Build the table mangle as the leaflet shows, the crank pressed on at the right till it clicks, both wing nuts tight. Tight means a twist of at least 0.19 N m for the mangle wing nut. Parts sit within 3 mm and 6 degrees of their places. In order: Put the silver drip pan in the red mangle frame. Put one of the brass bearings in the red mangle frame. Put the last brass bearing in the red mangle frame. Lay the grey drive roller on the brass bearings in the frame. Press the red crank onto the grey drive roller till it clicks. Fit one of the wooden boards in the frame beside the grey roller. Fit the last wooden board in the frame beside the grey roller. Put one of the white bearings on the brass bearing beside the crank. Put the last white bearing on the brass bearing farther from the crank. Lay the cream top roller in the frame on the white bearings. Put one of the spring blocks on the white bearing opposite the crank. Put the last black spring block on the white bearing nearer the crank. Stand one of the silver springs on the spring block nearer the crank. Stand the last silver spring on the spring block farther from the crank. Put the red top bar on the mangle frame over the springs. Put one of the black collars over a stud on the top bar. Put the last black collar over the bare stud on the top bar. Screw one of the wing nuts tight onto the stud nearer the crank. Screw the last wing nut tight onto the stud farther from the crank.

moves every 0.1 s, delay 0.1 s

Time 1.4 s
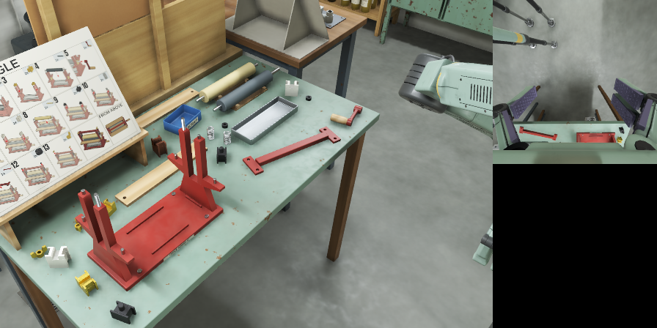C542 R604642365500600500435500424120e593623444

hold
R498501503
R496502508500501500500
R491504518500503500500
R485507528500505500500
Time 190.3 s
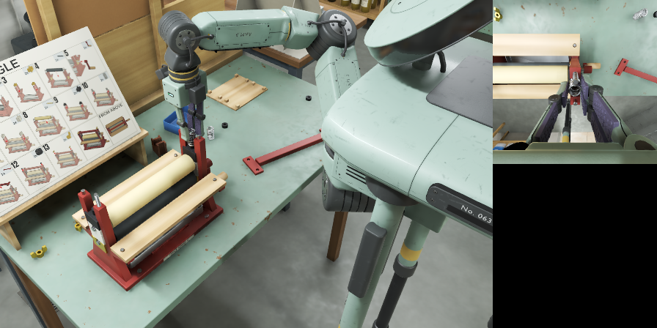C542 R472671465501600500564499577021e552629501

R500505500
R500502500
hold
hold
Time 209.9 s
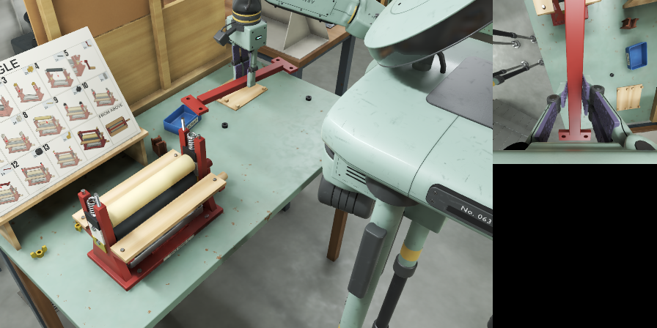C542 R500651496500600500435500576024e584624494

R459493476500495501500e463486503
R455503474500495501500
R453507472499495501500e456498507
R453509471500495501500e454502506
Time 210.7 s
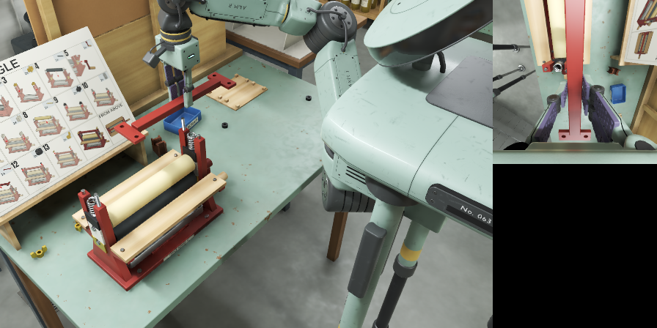C542 R464655473500600500425500566024e546622496

R484503490
R493500496500499501500
hold
hold
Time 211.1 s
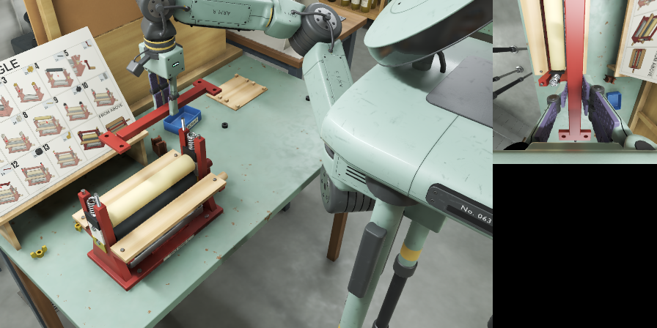C542 R459655470499600500423499564024e542622496

hold
R500500497
R498500492
R496500484
R494500477
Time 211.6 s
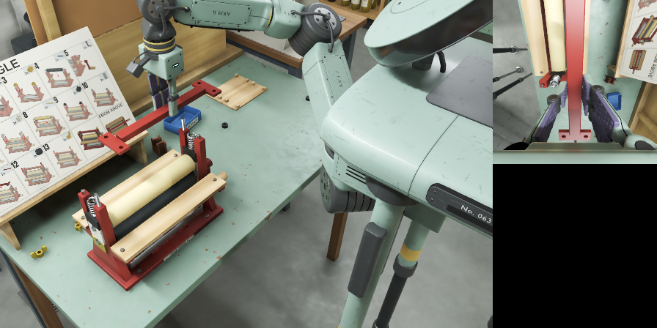C542 R459656468499600500423499564024e540622495

R492501469e482500495
R491502466499500499500e475508498
R490502464e474507496
R490502465
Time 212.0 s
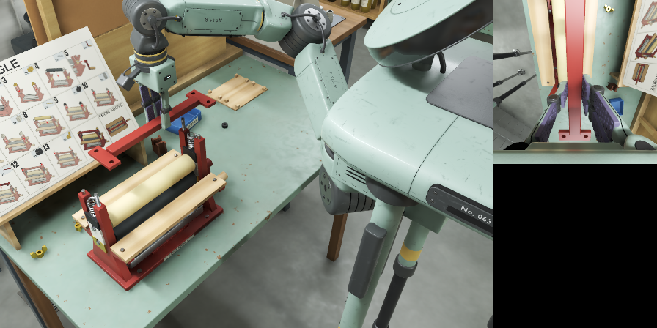C542 R456657455500600500424500564024e531623493

R491501468
R493500474
R496500483
R498500491
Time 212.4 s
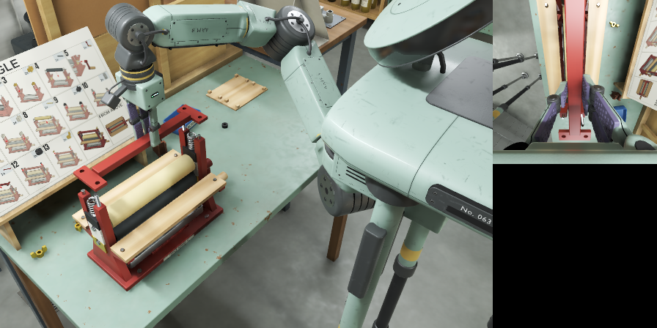C542 R452658443500600500423500564024e525621489

R499501496
R499502498
R500504500
R500505500
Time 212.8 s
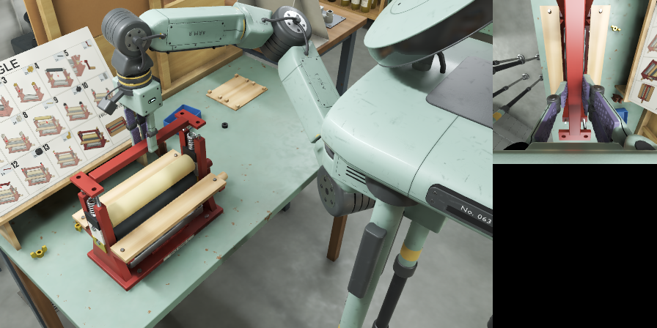C542 R452659441500600500423500564024e524622489

R500505500
R500506500
R501509500
R501511500
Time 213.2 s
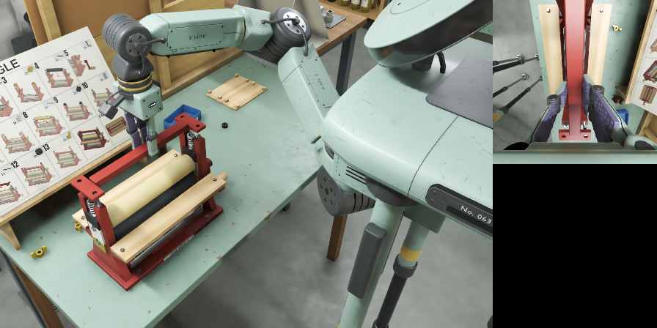C542 R452662441500600500423500564024e524623490

R500509500
R500508500
R500507500
R500506500
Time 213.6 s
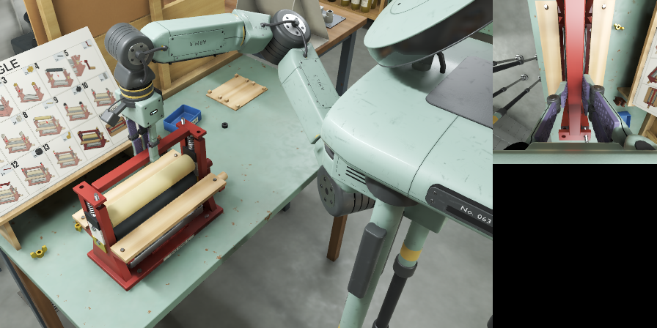C542 R452666441500600500423500564024e524625491

R500504500
R500503500
hold
hold
